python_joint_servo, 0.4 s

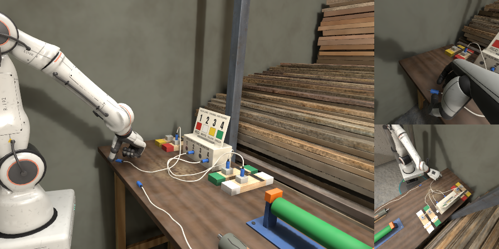R joints -20 -10 143 55 41 -76, 362 290 18, -27 32 -91, 75 66 1, 20, tips 24 38 155, 24 96 157, 9 62 105, -14 58 94, -31 55 84. Torso joints 398. Base. Camera 266 -809 443, 33 91 -24, 94 -33 5
arm.servo_j([-0.354, -0.183, 2.492, 0.968, 0.721, -1.322])
arm.gripper.move(0.020)
arm.move_thumb(0.024, 0.038, 0.155)
arm.move_index(0.024, 0.096, 0.157)
arm.move_middle(0.009, 0.062, 0.105)
arm.move_ring(-0.014, 0.058, 0.094)
arm.move_little(-0.031, 0.055, 0.084)
torso.move(0.398)
base.move(0.000, 0.000, 0.000)

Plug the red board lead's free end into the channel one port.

arm.servo_j([-0.351, -0.169, 2.485, 0.966, 0.734, -1.346])
arm.gripper.move(0.018)
arm.move_thumb(0.024, 0.039, 0.155)
arm.move_index(0.024, 0.094, 0.156)
arm.move_middle(0.008, 0.062, 0.105)
arm.move_ring(-0.014, 0.057, 0.093)
arm.move_little(-0.031, 0.056, 0.084)
